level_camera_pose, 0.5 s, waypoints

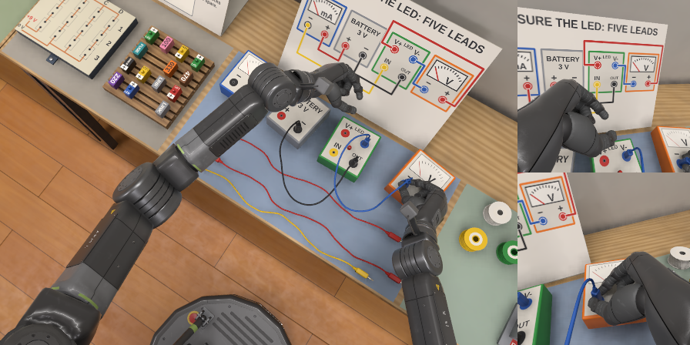R 326 1006 244, -27 72 64, 91 -4 42, 2, tips 23 34 124, 16 58 126, 7 45 62, -10 44 55, -22 42 51. L 193 900 403, 63 71 -31, -45 0 -90, 10, tips 15 -29 124, 15 -64 125, 7 -43 74, -10 -40 66, -21 -39 60. Base. Camera 1873, -1 96 26, 100 1 0
R582751311473572564591496542002t500500500i500500500m500500500r500500500l500500500 L548725351563571469455500410010t500500500i500500500m500500500r500500500l500500500 B500500500

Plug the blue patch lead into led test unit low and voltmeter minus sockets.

R581750311472572564591498542010t494494500i499506500m500499507r500498506l500498505 Lt500501500
